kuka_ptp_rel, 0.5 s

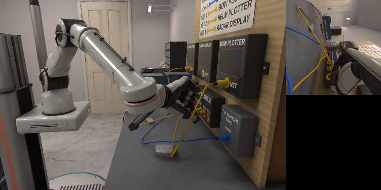R joints 51 51 70 -72 -106 43, 670 -356 958, 81 15 -56, 7 93 36, 2, tips 24 50 154, 26 81 156, 9 64 88, -14 62 78, -32 60 71. Torso joints 456. Base. Camera 448 -959 1175, 5 97 -23, 100 -5 -1

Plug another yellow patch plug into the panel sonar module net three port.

PTP_REL {A1 -1.55, A2 3.15, A3 -2.43, A4 0.77, A5 0.41, A6 -1.60}
GRIP(0.0)
SET_thumb({thumb_x 0.2, thumb_y 1.3, thumb_z -0.2})
SET_index({index_x 0.0, index_y -0.4, index_z 0.0})
SET_middle({middle_x 0.0, middle_y 0.1, middle_z 1.0})
SET_little({little_x 0.4, little_y 0.1, little_z 1.0})
